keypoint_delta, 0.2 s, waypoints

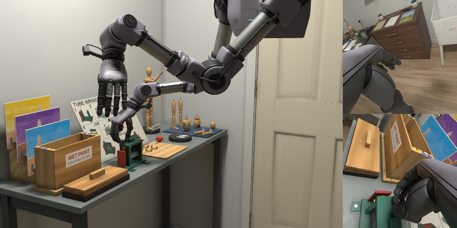R -205 478 1822, 1 100 -1, -85 0 -52, 18, tips 11 30 124, 22 61 125, 5 64 125, -11 40 61, -27 38 55. L -189 228 1225, -12 99 -2, -15 0 99, 96, tips 15 12 123, 26 -105 124, 5 -106 125, -16 -106 122, -40 -102 103. Base. Camera 601, 0 20 98, 100 0 0

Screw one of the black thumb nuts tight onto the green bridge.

R498499500487501484511501515t509538482i499483493m500481491r500501498l500501497 L500500500t500500500 B500500500
